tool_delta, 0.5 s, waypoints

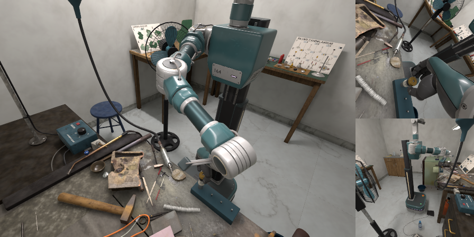R 108 473 362, 4 100 1, -17 -1 99, 32, tips 15 23 124, 21 70 125, 4 70 125, -13 70 122, -28 73 109. Base. Camera 1371, 3 58 82, 100 -5 0

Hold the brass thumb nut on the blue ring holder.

R498498500495501373501t500500500i500500500m500500500r500501500l500500500 B500500500
